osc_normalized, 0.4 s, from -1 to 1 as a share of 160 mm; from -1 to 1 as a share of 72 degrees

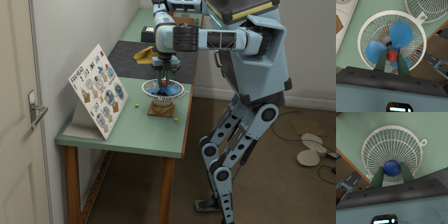R 316 -163 54, 0 -1 -100, 85 -53 0, 45. L 379 49 152, 0 0 -100, -99 -15 0, 29. Base. Camera 734 1821 991, -19 -86 -48, -98 18 6

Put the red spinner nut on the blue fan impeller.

[0.000, 0.000, 0.000, 0.000, 0.000, 0.000, 0.36, 0.002, 0.001, -0.001, 0.001, -0.001, -0.653, 1.00, 0.000, 0.000, 0.000]
